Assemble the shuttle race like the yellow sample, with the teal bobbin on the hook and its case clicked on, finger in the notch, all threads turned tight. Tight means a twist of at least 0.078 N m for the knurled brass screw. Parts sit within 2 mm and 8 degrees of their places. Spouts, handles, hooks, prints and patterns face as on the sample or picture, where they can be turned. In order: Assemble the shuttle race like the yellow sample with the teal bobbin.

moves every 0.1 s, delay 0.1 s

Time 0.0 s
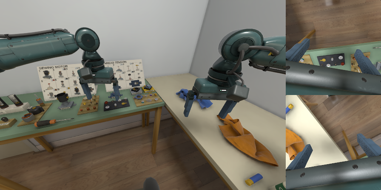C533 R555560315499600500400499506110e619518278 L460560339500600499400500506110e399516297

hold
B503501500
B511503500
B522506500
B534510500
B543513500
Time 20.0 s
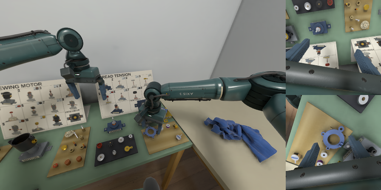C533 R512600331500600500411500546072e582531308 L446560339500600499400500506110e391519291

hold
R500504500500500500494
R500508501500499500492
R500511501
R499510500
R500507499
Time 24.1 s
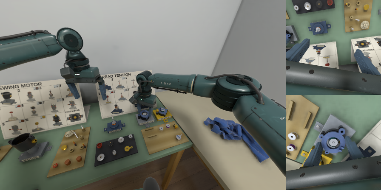C533 R505598356500600500411500546055e564534311 L446560339500600499400500506110e391519291

R500504500
R500504500
R500503500
hold
hold
R500502500500500500510
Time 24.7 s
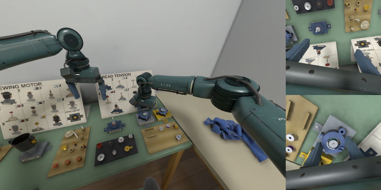C533 R504599356500600500411500546055e564535312 L446560340500600499400500506110e391519291

R500502500500500500507
hold
hold
hold
hold
R500491500
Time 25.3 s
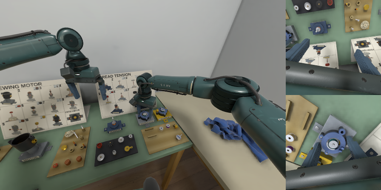C533 R504600356500600500411500546062e564536312 L446560339500600499400500506110e391519291

R503483498500498500488
R517482492500494500500
R533488486500491500484
R545495481500489500500e550491489
R551500478500488500488e555493484
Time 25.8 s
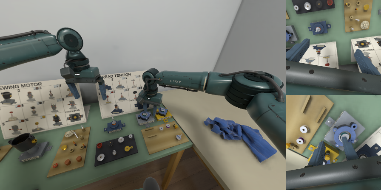C533 R516593350500600500406500535038e578531309 L446560339500600499400500506110e391519291

R553502477499487500500e554495480
R553503477499487500500
R549504478499488500500
R541504482499489500500
R527508488499492500500
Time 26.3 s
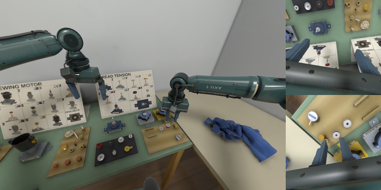C533 R542595339500600500401500513030e604530297 L446560339500600499400500506110e391519291

R513512494500495500500
R505510498
R501506500
R500503500
hold
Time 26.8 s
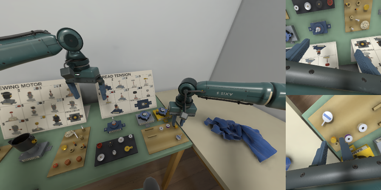C533 R546599338499600500400499509030e607532295 L446560339500600499400500506110e391519291

hold
hold
R500503501500500499494
R500506502500499499492
R500508501
R500508500
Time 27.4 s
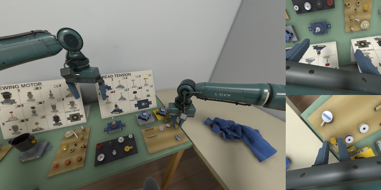C533 R546601338501600500400501508022e607533296 L446560339500600499400500506110e391519291

R500506499
R500504500
hold
hold
R499500500500500500487
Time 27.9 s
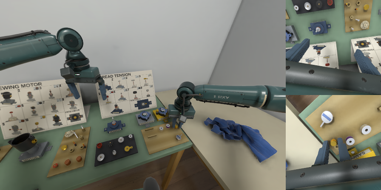C533 R546603338500600500400500508022e607534296 L446560339500600499400500506110e391519291

hold
hold
hold
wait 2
R500492500
R498484501500498500500
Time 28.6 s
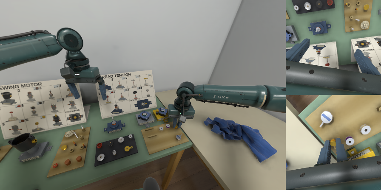C533 R546603338501600500400501508014e606534296 L446560339500600499400500506110e391519291

R486480504500491500500
R472481509499485500500
R460485513499481500500
R453490515500479500500e460495521
R450493515500478500500e455496520
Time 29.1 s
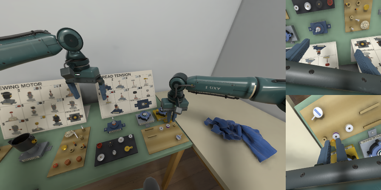C533 R533593342500600499401500485014e593531304 L446560339500600499400500506110e391519291

R450493516500478500500
R450493516500478501500
R451494516501479501500
R454496514501481500500
R460499512500483500500
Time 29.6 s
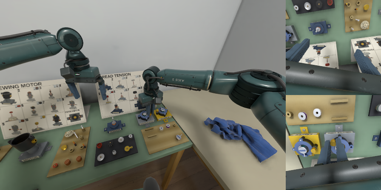C533 R506590350500600500415500448014e567531311 L446560339499600499400499506110e391519291

R473503508500487500500
R486506505501492500500
R495507502501496501500
R499506501
R500504501
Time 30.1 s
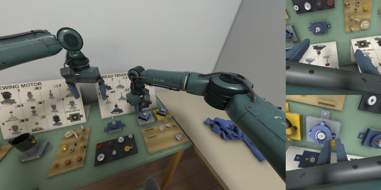C533 R496592353500600500425500434014e559534312 L446560339500600499400500506110e391519291

hold
hold
hold
R500501499
R500502499
R500503500
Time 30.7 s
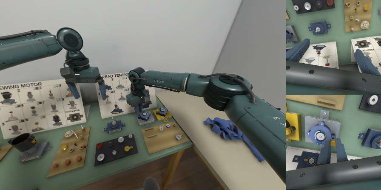C533 R496593353500600500425500434014e559534312 L446560339500600499400500506110e391519291

R500504500
R500504500
R500504500
R500503500
R500504500
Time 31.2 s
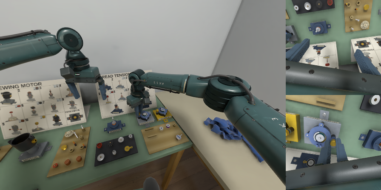C533 R496595353500600500425500434014e559535312 L446560339500600499400500506110e391519291

R500504500
R500504500
R500503500
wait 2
R500503500500513500500
R500503500500528500500
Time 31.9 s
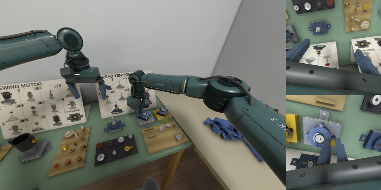C533 R496596353500600500424500435014e559536312 L446560340500600499400500506110e391519292

R500503500500542500500
R500503500501551500500
R500503500501555500500e498494500
R500503500500556500500
R499503500500556500500
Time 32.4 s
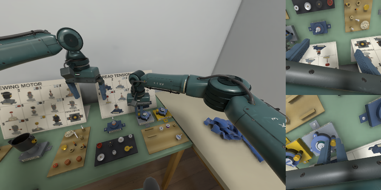C533 R496596353500600500401500513014e558534312 L446560340500600499400500506110e391519292

R499503500501556500500
R499503500501556500500
R499503500501556500500
R499503500501556500500
R499503500501556500500
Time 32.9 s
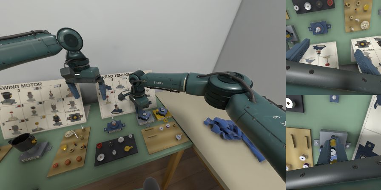C533 R496596353500600500458500591014e558532311 L446560340500600499400500506110e391519292

R499503501501556500500
R499503501501556500500e497493499
R499503501501556500500
R499503501501556500500
R499503501502556500500
